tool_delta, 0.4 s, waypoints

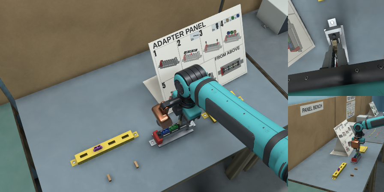R 139 887 517, 0 100 0, 45 0 -89, 8. Camera 965, 0 82 57, 100 0 0

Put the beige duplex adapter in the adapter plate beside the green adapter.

R500500504500500500492
